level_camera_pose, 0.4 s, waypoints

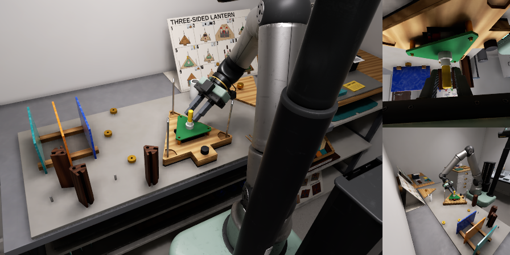R 36 544 731, -62 61 -49, 63 0 -78, 28. Base. Camera 660, 4 63 77, 100 -6 0
R509636433438561451563500422028 B500500500

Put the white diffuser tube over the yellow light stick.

R509632433438562451562500422028
